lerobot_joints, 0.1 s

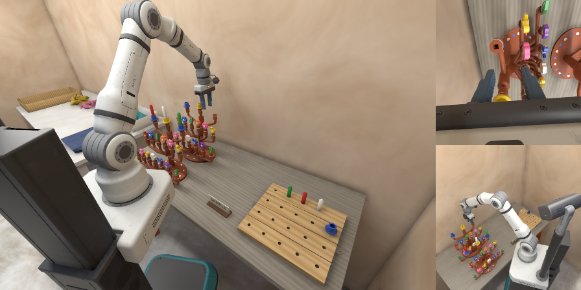R joints 15 33 91 0 56 103, 622 -147 296, 1 0 -100, -89 46 -1, 41. Torso joints 594. Base. Camera -350 -426 667, 82 20 -53, 19 -98 -8
{"j1.pos": 14.6, "j2.pos": 33.0, "j3.pos": 90.6, "j4.pos": -0.1, "j5.pos": 55.9, "j6.pos": 102.6, "grip.pos": 37, "t1.pos": 593.5, "forward.pos": 0.0, "left.pos": 0.0, "turn_left.pos": 0.0}

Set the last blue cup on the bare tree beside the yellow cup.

{"j1.pos": 19.5, "j2.pos": 31.5, "j3.pos": 96.4, "j4.pos": -0.1, "j5.pos": 51.6, "j6.pos": 98.2, "grip.pos": 42, "t1.pos": 593.5, "forward.pos": 0.0, "left.pos": 0.0, "turn_left.pos": 0.0}
